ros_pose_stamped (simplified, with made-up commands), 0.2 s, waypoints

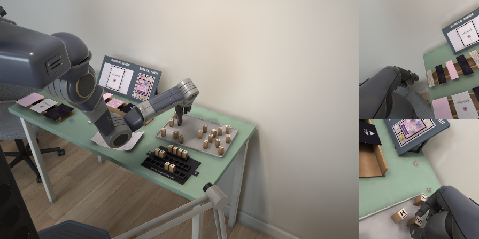R 551 -353 33, 0 0 -100, 91 42 0, 5, tips 15 33 125, 15 62 126, 6 43 74, -10 40 66, -21 39 59. L 455 330 321, 0 0 -100, -100 0 0, 96, tips 15 12 123, 21 -106 124, 4 -106 125, -13 -107 122, -28 -104 102. Base. Camera -504 -684 801, 78 25 -57, 30 -95 0
right_pose: {position: {x: 0.5508, y: -0.3528, z: 0.0332}, orientation: {x: 0.537, y: 0.844, z: -0.001, w: 0.001}}
right_gripper: {position: 0.0048}
right_thumb: {thumb_x: 0.0149, thumb_y: 0.0326, thumb_z: 0.1245}
right_index: {index_x: 0.0153, index_y: 0.0617, index_z: 0.1256}
right_middle: {middle_x: 0.0061, middle_y: 0.0432, middle_z: 0.0737}
right_ring: {ring_x: -0.0099, ring_y: 0.0402, ring_z: 0.0658}
right_little: {little_x: -0.0210, little_y: 0.0395, little_z: 0.0592}
left_pose: {position: {x: 0.4548, y: 0.3296, z: 0.3213}, orientation: {x: 0.707, y: -0.707, z: 0.000, w: 0.001}}
left_gripper: {position: 0.0960}
left_thumb: {thumb_x: 0.0151, thumb_y: 0.0120, thumb_z: 0.1231}
left_index: {index_x: 0.0211, index_y: -0.1057, index_z: 0.1242}
left_middle: {middle_x: 0.0040, middle_y: -0.1062, middle_z: 0.1253}
left_ring: {ring_x: -0.0125, ring_y: -0.1069, ring_z: 0.1215}
left_little: {little_x: -0.0281, little_y: -0.1044, little_z: 0.1022}
base: {forward: 0.0000, left: 0.0000, turn_left: 0.000}

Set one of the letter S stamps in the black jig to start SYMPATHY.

right_gripper: {position: 0.0016}
right_thumb: {thumb_x: 0.0149, thumb_y: 0.0336, thumb_z: 0.1235}
right_index: {index_x: 0.0153, index_y: 0.0597, index_z: 0.1246}
right_middle: {middle_x: 0.0062, middle_y: 0.0433, middle_z: 0.0733}
right_ring: {ring_x: -0.0099, ring_y: 0.0409, ring_z: 0.0658}
right_little: {little_x: -0.0214, little_y: 0.0394, little_z: 0.0585}
left_pose: {position: {x: 0.4549, y: 0.3297, z: 0.3212}, orientation: {x: 0.707, y: -0.707, z: 0.000, w: 0.001}}
